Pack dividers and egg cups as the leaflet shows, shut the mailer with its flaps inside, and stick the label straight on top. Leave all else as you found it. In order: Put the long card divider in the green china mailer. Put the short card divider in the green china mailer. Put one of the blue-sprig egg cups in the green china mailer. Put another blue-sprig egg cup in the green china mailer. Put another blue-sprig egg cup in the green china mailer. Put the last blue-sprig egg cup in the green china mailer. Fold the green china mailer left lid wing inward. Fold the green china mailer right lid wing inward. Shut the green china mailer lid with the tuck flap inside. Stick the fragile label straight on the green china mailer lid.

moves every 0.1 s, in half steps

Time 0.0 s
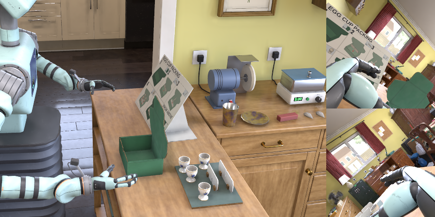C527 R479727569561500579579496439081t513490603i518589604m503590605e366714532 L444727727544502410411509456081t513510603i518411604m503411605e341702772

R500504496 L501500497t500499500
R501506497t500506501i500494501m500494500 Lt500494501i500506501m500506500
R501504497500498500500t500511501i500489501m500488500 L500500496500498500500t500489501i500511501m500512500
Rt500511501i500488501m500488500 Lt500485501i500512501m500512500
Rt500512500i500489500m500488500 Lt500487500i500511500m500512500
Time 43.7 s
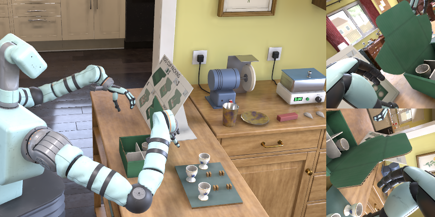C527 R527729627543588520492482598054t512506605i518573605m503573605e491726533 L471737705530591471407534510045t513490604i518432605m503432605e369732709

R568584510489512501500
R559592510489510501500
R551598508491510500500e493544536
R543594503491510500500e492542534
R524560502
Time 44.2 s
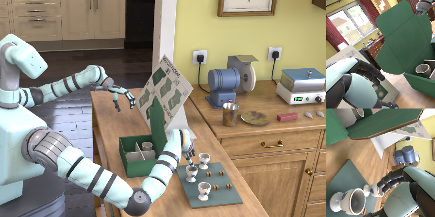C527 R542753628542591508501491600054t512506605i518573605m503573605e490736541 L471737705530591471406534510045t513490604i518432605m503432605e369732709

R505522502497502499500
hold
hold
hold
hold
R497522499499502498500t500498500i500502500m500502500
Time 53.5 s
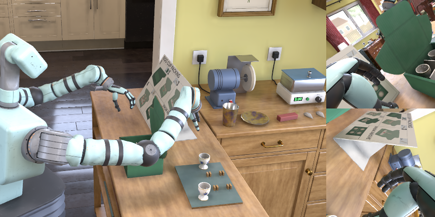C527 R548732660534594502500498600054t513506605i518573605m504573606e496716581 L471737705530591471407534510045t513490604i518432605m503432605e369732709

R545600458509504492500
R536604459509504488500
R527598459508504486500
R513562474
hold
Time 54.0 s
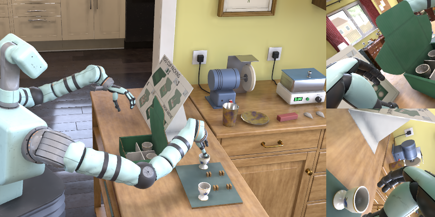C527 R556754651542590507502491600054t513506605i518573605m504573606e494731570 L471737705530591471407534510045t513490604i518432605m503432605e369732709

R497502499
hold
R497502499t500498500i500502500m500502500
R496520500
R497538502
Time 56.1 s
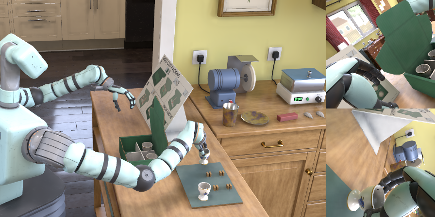C527 R555754650541591508500491600039t513514605i518565605m503565605e493733570 L471737705530591471407534510045t513490604i518432605m503432605e369732709

R466410469499494507500m500495499
R455404461498492508500t500511498
R445404455495490507500
R438408455495490507500
R433410455494490506500
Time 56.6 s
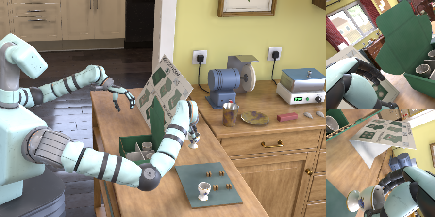C527 R541728640536593508493494600038t513513604i518564605m503564605e497724558 L471737705530591471407534510045t513490604i518432605m503432605e369732709

R427414456493490504500
R422418459495490503500
R418422464495490503500
R412428470495490503500
R402442482495490503500
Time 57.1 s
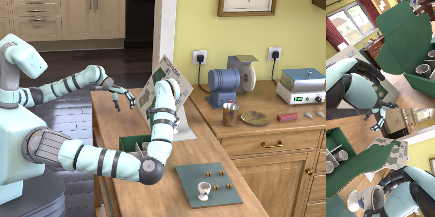C527 R519707630535593507485499599038t513513604i518564605m503564605e499709547 L471737705530591471407534510045t513490604i518432605m503432605e369732709

R397460496497490502500
R399490520498488504500e505486520
R407518543499486503500e507510549
R423546562503488501500
R435564571505490502500
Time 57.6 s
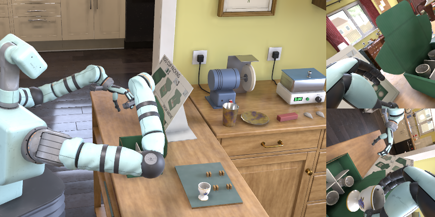C527 R494712643533594511474498596038t513513604i518564605m503564605e500710556 L471737705530591471406534510045t513490604i518432605m503432605e369732709

R447574573507492501500
R454582572506492499500
R457586570507494496500e478580563
R456590569509496495500
R455592567510496494500
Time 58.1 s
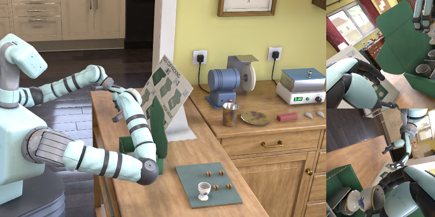C527 R483733661535592517469494595038t513513604i518564605m503564605e496726569 L471737705530591471407534510045t513490604i518432605m503432605e369732709

R456586560510496494500
R470554536506496494500
hold
hold
hold
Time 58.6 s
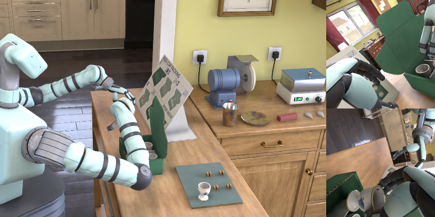C527 R479742667538590521467492594038t513513604i518564605m503564605e491736574 L471737705530591471407534510045t513490604i518432605m503432605e369732709

hold
R497502499
R497516499
R499540498
R501558497
R501562497
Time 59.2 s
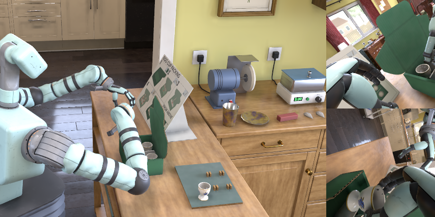C527 R479749667538590521467492594038t513513604i518564605m503564605e489741572 L471737705530591471407534510045t513490604i518432605m503432605e369732709

R499560498e477540488
R496556498
R496548498
R497536499
R499522498
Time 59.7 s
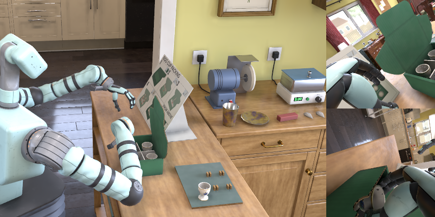C527 R479764667538590521467492594038t513513604i518564605m503564605e484749568 L471737705530591471407534510045t513490604i518432605m503432605e369732709

hold
hold
Rt501509499i500494499m500497500
R499502498500498500500t500503500i500498500m500499500
Rt500499500i500501500m500501500
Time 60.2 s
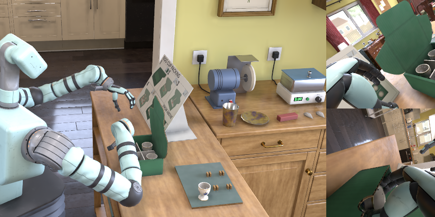C527 R479764667538590522466492594039t512513604i518565605m503565606e484749568 L471737705530591471407534510045t513490604i518432605m503432605e369732709

R499496498t500499500i500501500
R501472493500502500500t500498500i500502500m500502500
R505446484500504500500t500498500i500502500m500502500
R515444462498506501500t500494500i500505500m500506500
R526456437498508501500t501495500i500506500m500506500
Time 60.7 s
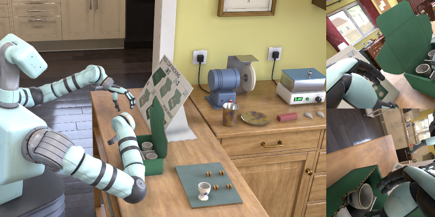C527 R481755663538590520469492595046t512510604i518568605m503568605e488744566 L471737705530591471407534510045t513490604i518432605m503432605e369732709

R535470416498510501500i500504500
R542480403497510502500
R546486398497512502500e505472403
R549490401497516499500e495474402
R550496402497518499500e488470401
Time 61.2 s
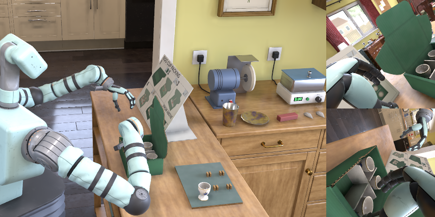C527 R494748635539591514481493598053t513506604i518572605m503572605e489735536 L471737705530591471407534510045t513490604i518432605m503432605e369732709

R553498403497518499500e482466402
R560500406497520499500e477466410
R567502411497522499500e474470425
R577502422497524499500e476476442
R584504434497524499500e483484461
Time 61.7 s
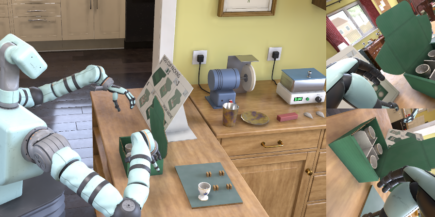C527 R510748613541591506498494600053t513506604i518572605m503572605e483729518 L471737705530591471407534510045t513490604i518432605m503432605e369732709

R595508449497522499500e492494486
R604512464499522498500
R607516474501522497500
R607520478503522498500
R608522480504522495500
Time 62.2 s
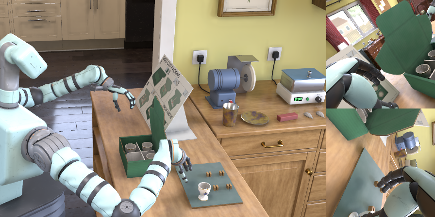C527 R538751603541591498518494598053t513506604i518572605m503572605e483730519 L471737705530591471407534510045t513490604i518432605m503432605e369732709

R599522481504520495500
R559514487502514496500
hold
R499500498
hold
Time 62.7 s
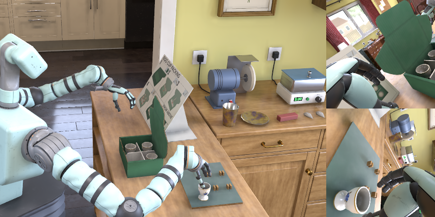C527 R552754600542591496528491596053t513506604i518572605m503572605e485732523 L471737705530591471407534510045t513490604i518432605m503432605e369732709

hold
hold
R498522501t500498500i500502500m500502500
R499540503e494528513
R498538501i500502500
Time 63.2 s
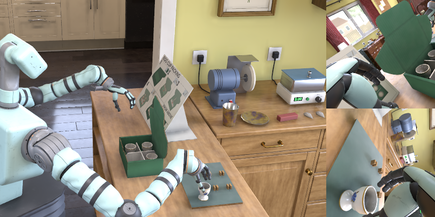C527 R552759601542590496528491596056t513505604i518574605m503574605e484735524 L471737705530591471407534510045t513490604i518432605m503432605e369732709

R498530501
R497516499
R497504499
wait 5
R496498500
hold
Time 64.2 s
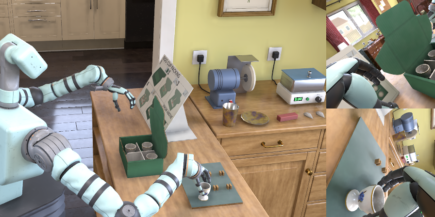C527 R552762601543590496528491596057t513504604i518574605m503574605e483737525 L471737705530591471407534510045t513490604i518432605m503432605e369732709

hold
hold
Rt500506500i500495500m500494500
Rt500512500i500489500m500489500
R497500499t500512500i500488500m500488500
Rt500502500i500499500m500499500
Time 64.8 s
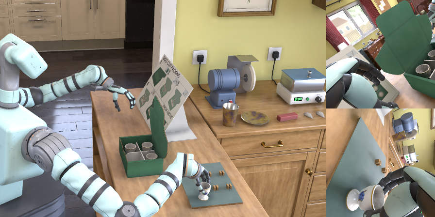C527 R552762601543590496528491596040t513512605i518566606m503564606e483737525 L471737705530591471407534510045t513490604i518432605m503432605e369732709

Rt500505499i499498499m500500499
Rt501509499i499495499m501499499
R494488501499498498500t501510499
R486464503499496498500t501511498i500492499m500496499
R466452505498494501500m500495499
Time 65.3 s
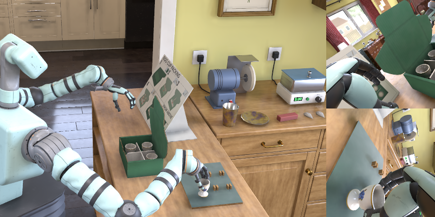C527 R550757601543590496526492596039t513514604i518567605m503565605e483735524 L471737705530591471406534510045t513490604i518432605m503432605e369732709

R438452512497488502500i500491499
R414458519496482500500t500510499
R399462520494480501500
R394466523495478503500e504472486
R392468529495476503500e507476496
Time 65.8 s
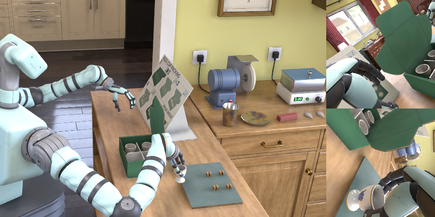C527 R526746607543590500509496600039t513514604i518565605m503564605e483727518 L471737705530591471407534510045t513490604i518432605m503432605e369732709

R395472539497476502500e515478510
R400474550499476503500e522482527
R406478562502474503500e527494544
R415480573505474502500e531506563
R420486582507476501500e532518576
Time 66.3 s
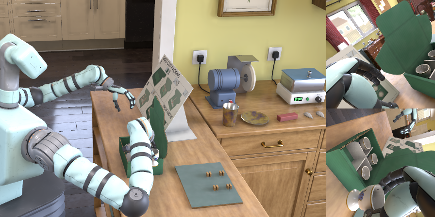C527 R501740624542590510486496599039t513514605i518565605m503564605e489724526 L471737705530591471406534510045t513490604i518432605m503432605e369732709

R425494586507476501500e527526588
R427504590506476503500e519532595
R427516590505476502500e510538598
R442516568504480502500e502532577
R469508531
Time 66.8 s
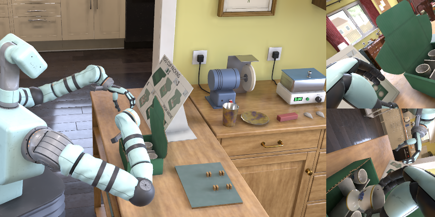C527 R485742645537590520468492594039t513514605i518565605m503564605e493732549 L471737705530591471407534510045t513490604i518432605m503432605e369732709

hold
hold
hold
hold
R498502501
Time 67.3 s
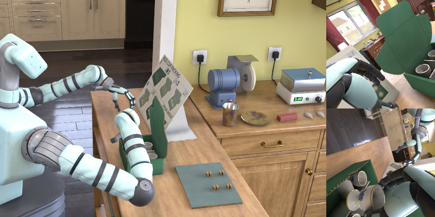C527 R484742645537590521468491594039t513514605i518565605m503564605e493733550 L471737705530591471407534510045t513490604i518432605m503432605e369732709

R498504501
hold
R499502498
hold
hold
R499526498
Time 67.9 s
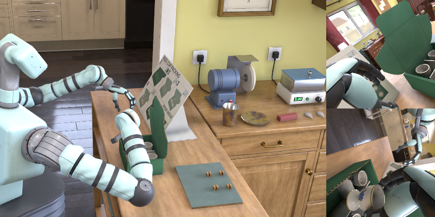C527 R485743645537590521468491594039t513514605i518565605m503564605e493733550 L471737705530591471407534510045t513490604i518432605m503432605e369732709

R500552496
R500562496
R499560498
R497556499
R497552499
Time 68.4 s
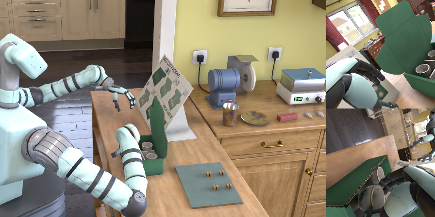C527 R485760645537590521468491594039t513514605i518565605m503564605e486744545 L471737705530591471407534510045t513490604i518432605m503432605e369732709

R497542499
R497528499i500493499m500498500
R499514498e492512502
hold
hold
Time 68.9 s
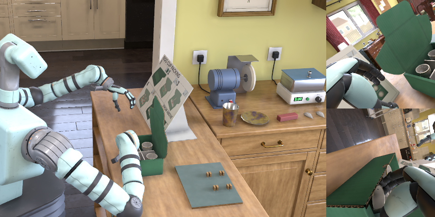C527 R485764645537590521468491594039t512514604i518566605m503565605e484747545 L471737705530591471407534510045t513490604i518432605m503432605e369732709

hold
R497500499499498498500t500506500i500496500m500498500 L458504466507496492500
Rt499500500i499500500m500499500 L419508433515494482500e409554501
R496500498502498499500t500499500i500501500m500501500 L402508420518494478500e398562491
R497496499t500499500i500502500m500502500 L401508418518492478500e405556483
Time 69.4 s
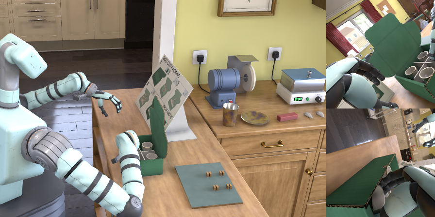C527 R485763645537590522466491594042t512512605i518567605m503566605e484747545 L455738692543589483411545510045t513490604i518432605m503432605e353741709

R498468501501504502500t500498500i500502500m500503500 L403510417517492481500e409554473
R496440505500508504500t500497500i500503500m500503500 L411508424515494482500e420550465
R489432513501516513500t500494500i500505500m500506500 L444506454509498488500
R482432522501526522500t501495500i500504500 L479504484
R480436530501534527500
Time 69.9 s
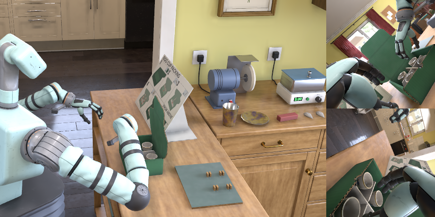C527 R482747649529594517483487598053t512507605i518572605m503572605e490740552 L440739680553584493416554511045t513490604i518432605m503432605e336752702

R478438533503538530500 L500502500
R475438533504538532500
R471440530504540532500
R471440530504540532500
R471440530504540532500
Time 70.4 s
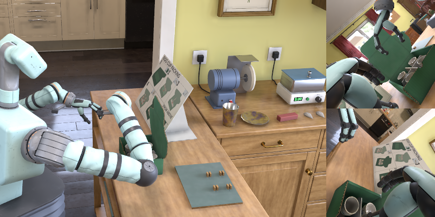C527 R474730658505599514524485596054t513506605i518572605m503572605e496728569 L440739680553585493416553511045t513490604i518432605m503432605e336751703

R473440529503542530500e507446561
R473440529505542529500
R471442530505540529500
R470442528505540529500
R469442527506542531500
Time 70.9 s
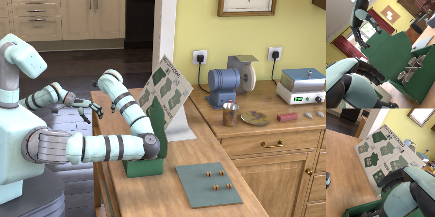C527 R466714667484597520562494578054t513506605i518572605m503572605e497711584 L440739681553585493416553511045t513490604i518432605m503432605e336751703

R472446523505540529500
R483468514503524517500
R493490504
hold
hold
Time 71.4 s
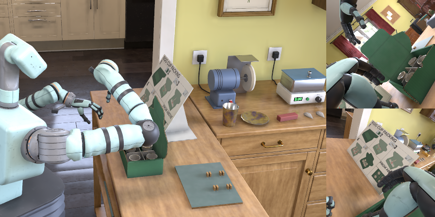C527 R463708670477594524573500568054t513506605i518572605m503572605e496701589 L440739681553585493416553511045t513490604i518432605m503432605e336751703

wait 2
R498500497
L500502496
hold
R500502496
hold
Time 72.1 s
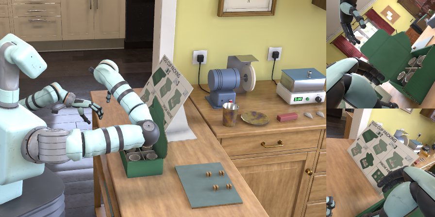C527 R463708669477594524573500568054t513506605i518572605m503572605e496701588 L440739680553585493416553511045t513490604i518432605m503432605e336751703

hold
R496494498e502480495 L498494497e500480512
R495480496e501434477 L498480497e490446524
R497462495502500499500e496400465 L496464498e484416525
R497450495e490392466 L496452498e485404522
